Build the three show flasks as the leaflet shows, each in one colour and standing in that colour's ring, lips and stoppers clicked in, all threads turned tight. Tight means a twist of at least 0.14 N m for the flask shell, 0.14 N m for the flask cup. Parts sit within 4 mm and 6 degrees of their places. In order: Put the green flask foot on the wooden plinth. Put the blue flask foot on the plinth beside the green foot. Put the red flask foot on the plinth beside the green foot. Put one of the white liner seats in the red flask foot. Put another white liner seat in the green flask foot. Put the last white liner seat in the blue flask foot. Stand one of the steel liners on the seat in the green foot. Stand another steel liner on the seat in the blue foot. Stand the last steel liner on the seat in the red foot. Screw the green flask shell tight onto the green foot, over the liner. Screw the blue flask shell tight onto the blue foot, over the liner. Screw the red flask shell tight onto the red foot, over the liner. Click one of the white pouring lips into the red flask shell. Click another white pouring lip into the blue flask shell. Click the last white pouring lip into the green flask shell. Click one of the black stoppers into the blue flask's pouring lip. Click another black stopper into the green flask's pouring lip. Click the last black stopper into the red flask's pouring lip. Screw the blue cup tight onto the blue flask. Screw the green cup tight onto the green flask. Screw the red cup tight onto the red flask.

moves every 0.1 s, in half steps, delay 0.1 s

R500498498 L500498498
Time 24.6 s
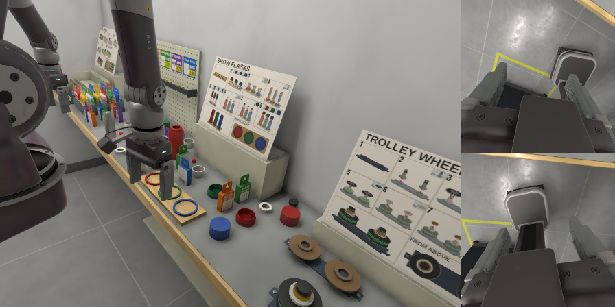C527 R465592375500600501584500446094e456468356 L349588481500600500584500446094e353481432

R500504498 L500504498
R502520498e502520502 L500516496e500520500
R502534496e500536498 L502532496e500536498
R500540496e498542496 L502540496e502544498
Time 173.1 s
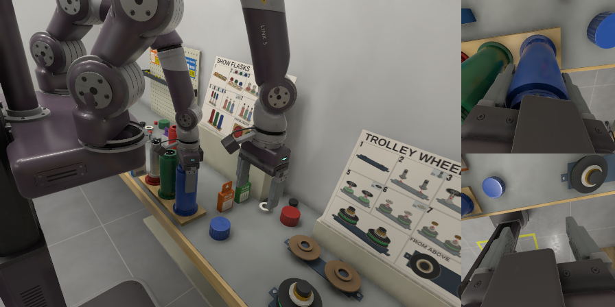C527 R526583364500600500567500426084e496464366 L480620421500600500530500405070e451500426

L494518502500610502500
L494518502500610502500
L496518502500610502500
L496518504500610502500
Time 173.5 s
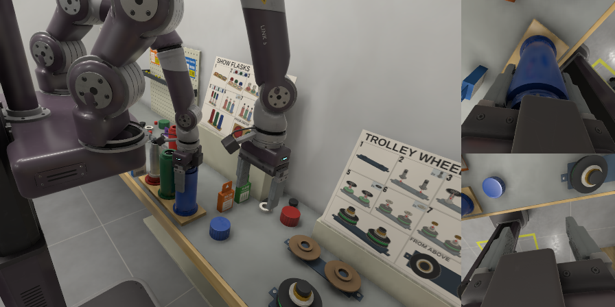C527 R526583364500600500567500426084e496464366 L480620420500600500452500412070e451500426

L496518504500610502500
L496518504500610500500
L496518504500610500500
L496518504500610500500
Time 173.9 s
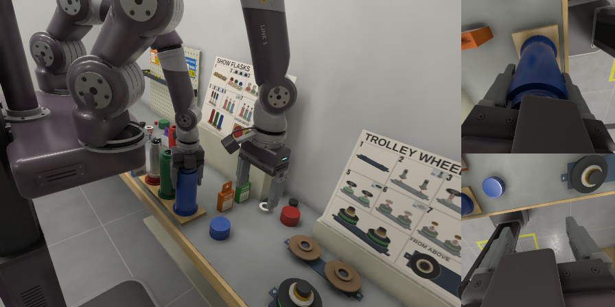C527 R526583364500600500567500426084e496464366 L480620420500600500403500474070e451500426

L496518502500612500500
L496518502500612500500
L496518502500610500500
L496518502500602500500
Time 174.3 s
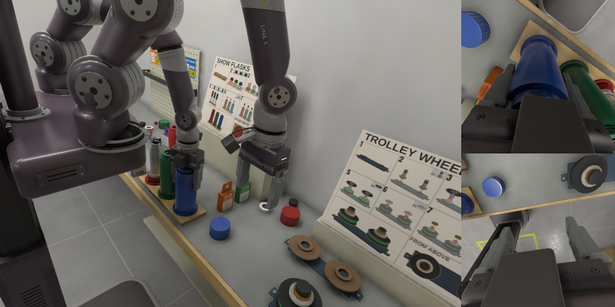C527 R526583364500600500567500426084e496464366 L480620420500600500415500552070e451500426

L496518502500566500500
hold
L498518504500504500500
hold
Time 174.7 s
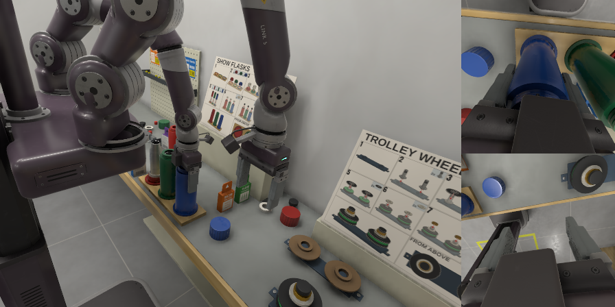C527 R526583364500600500567500426084e496464366 L480620420500600500441500581070e451500426

hold
L496518502500504500500
L496518502500530500500
L498518502500560500500
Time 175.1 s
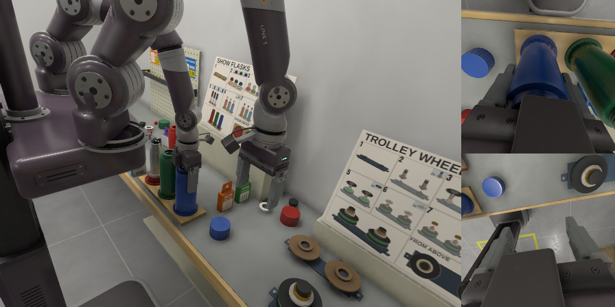C527 R526583364500600500567500426084e496464366 L480620420500600500445500583070e451500426

L498520502500574500500
L496520502498572500500
L496518502498546500500
L498518502500518500500
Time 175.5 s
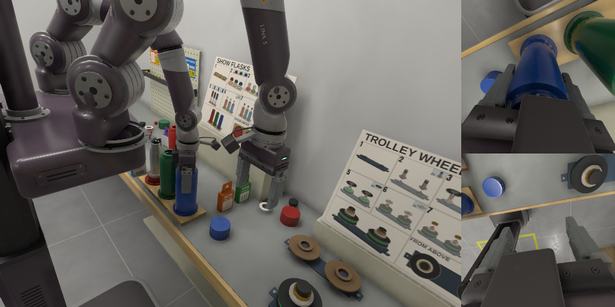C527 R526583364500600500567500426084e496464366 L480620421500600500491500600070e451500426

hold
hold
L498500502500500500514
L498500502500492500500
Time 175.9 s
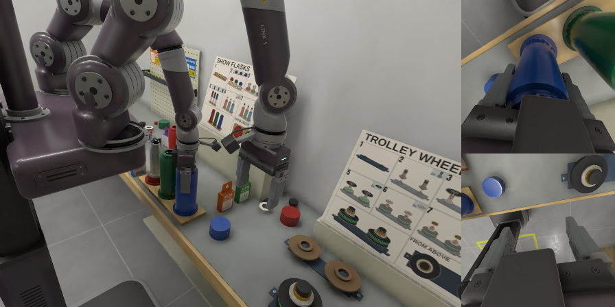C527 R526583364500600500567500426084e496464366 L480620421500600500495500600070e451500426

L498502502500454500500
L496500502500412498500
L496498500502390498500
L496498500502386500500
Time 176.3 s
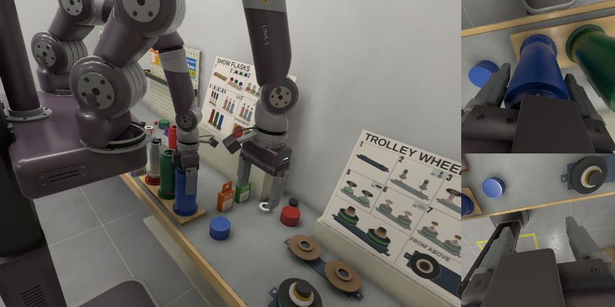C527 R527583365500600500567501426084e495464366 L480621421500600500454500589084e451500426

L496500500500386500500
L498500500500388500500
L498498500500388500500
L498498500502386500500
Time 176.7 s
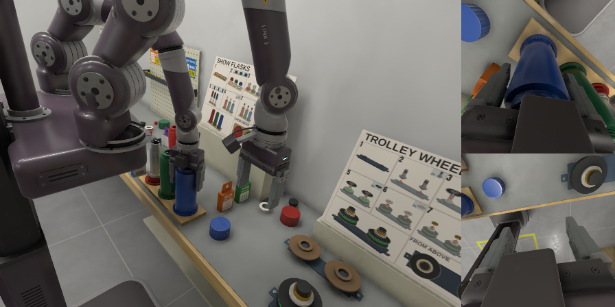C527 R527583365500600500567501426084e495464366 L480621421500600500404500527084e451500426

L496500500502386500500
R496498500 L496500500500388500500
L498498500500388500500
L498498500500394500500
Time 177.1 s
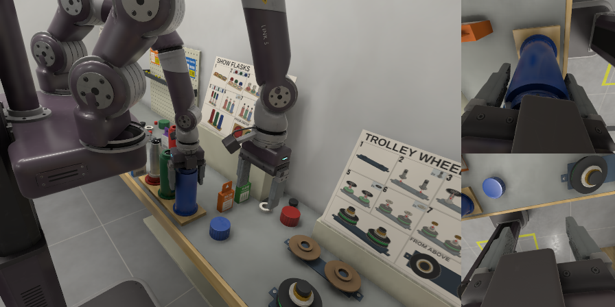C527 R527583365500600500567501426084e495464366 L480621421500600500415500447084e451500426

L498500500500434500500
L498500500500474500500
hold
hold
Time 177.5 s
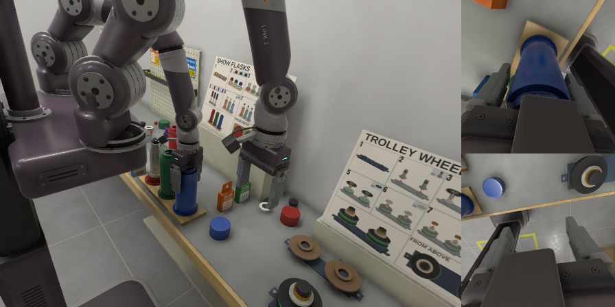C527 R527583365500600500567500426084e495464366 L480621421500600500443500418084e451500426

L496498500500502500473
hold
hold
L498502500
L498506500
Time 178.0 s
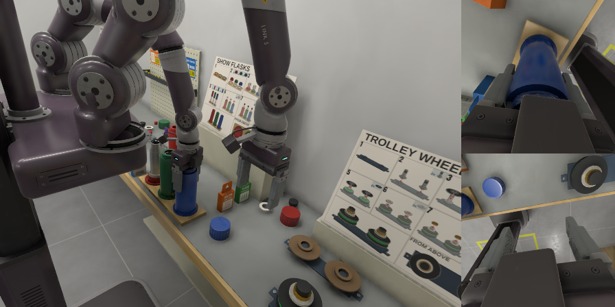C527 R527583365500600500567501426084e495464366 L480621421499600500443500418070e451500426

L498512500
L498518500
L498522500
hold
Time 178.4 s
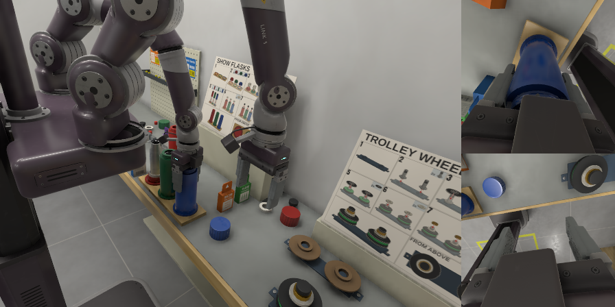C527 R526583365500600500567500426084e495464366 L480621421499600501443500418070e451500426

L498524502
hold
L496526502
L496524502500504500500
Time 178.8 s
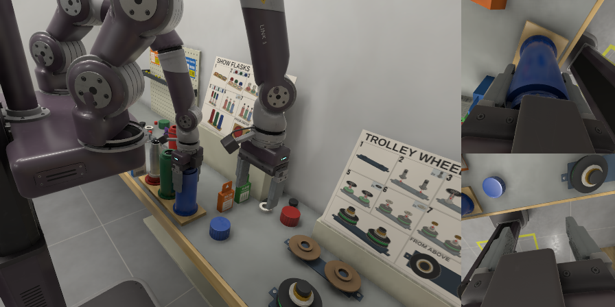C527 R526583364500600500567500426084e496464366 L480621421500600500443500418070e451501426

L496524502500508500500
L496526502500512500500
L496526502500518500500
L496524502500522500500
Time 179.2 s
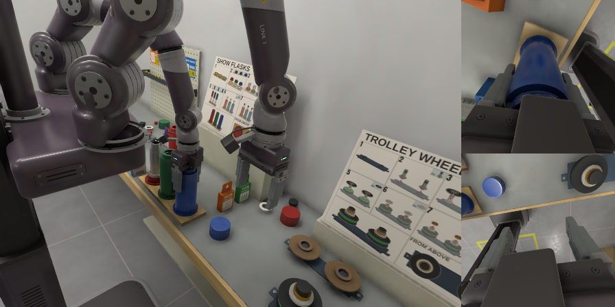C527 R526583364500600500567500426084e496464366 L480621421500600500438500422070e451500426

L496524502500526500500
L496526502500530500500
L496526502500536500500
L496524502500540500500
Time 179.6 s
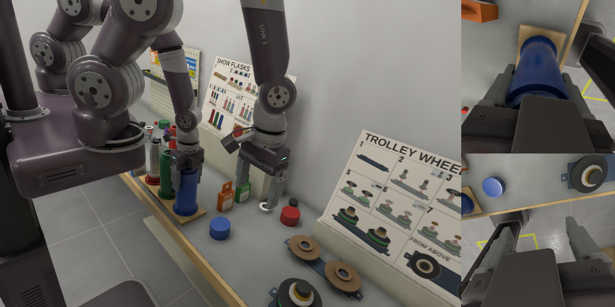C527 R526583364500600500567500426084e496464366 L480621421500600500425500434070e451500426

L496526502500544500500
L496526502500548500500
L496524502500552500500
L496524502500556500500
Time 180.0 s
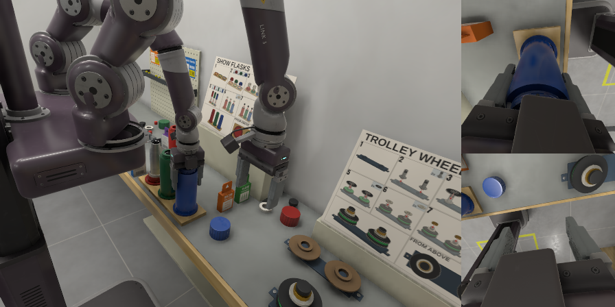C527 R526583364500600500567500426084e496464366 L480621421500600500408500461070e451500426

L496526502500562500500
L496526502500562500500
L496526502500542500500
hold
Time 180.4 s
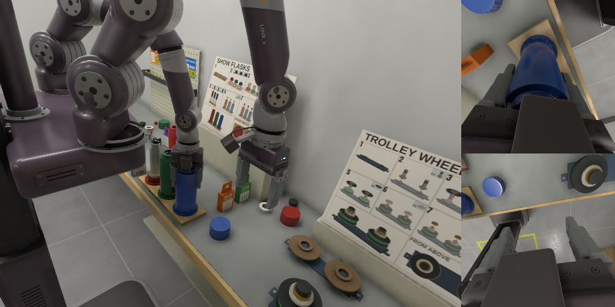C527 R526583364500600500567500426084e496464366 L480621421500600500400500500070e451500426

hold
hold
L498500502500502500514
L496500502500496500500
